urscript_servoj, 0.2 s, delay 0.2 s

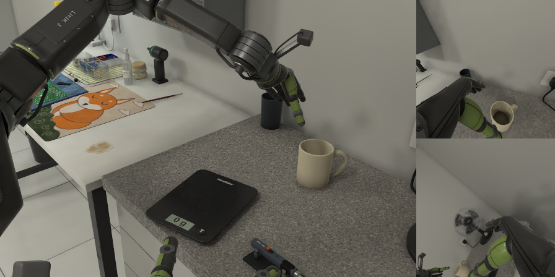R joints 19 32 -8 139 -140 55 -80, 454 -97 272, 32 95 -5, 95 -32 -3, 96, tips 15 -12 123, 21 106 124, 4 106 125, -13 107 122, -28 104 102. L joints -43 135 24 89 -107 60 -41, 592 472 192, 50 -2 -87, -6 -100 -1, 96, tips 15 12 123, 21 -106 124, 4 -106 125, -13 -107 122, -28 -104 102. Torso joints 324. Camera 479 -453 623, -9 87 -49, 100 10 0
servoj([0.3366, 0.5500, -0.1450, 2.4186, -2.4353, 0.9636, -1.3947]) # right
rq_move(0) # right
set_thumb([0.015, -0.012, 0.123]) # right
set_index([0.021, 0.106, 0.124]) # right
set_middle([0.004, 0.106, 0.125]) # right
set_ring([-0.013, 0.107, 0.122]) # right
set_little([-0.028, 0.104, 0.102]) # right
servoj([-0.7425, 2.3583, 0.4172, 1.5497, -1.8616, 1.0555, -0.7227]) # left
rq_move(0) # left
set_thumb([0.015, 0.012, 0.123]) # left
set_index([0.021, -0.106, 0.124]) # left
set_middle([0.004, -0.106, 0.125]) # left
set_ring([-0.013, -0.107, 0.122]) # left
set_little([-0.028, -0.104, 0.102]) # left
set_torso([0.324])

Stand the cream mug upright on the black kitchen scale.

servoj([0.3341, 0.5506, -0.1437, 2.4211, -2.4349, 0.9622, -1.3950]) # right
servoj([-0.9999, 2.4422, 0.4912, 1.2324, -1.7056, 0.9171, -1.0697]) # left
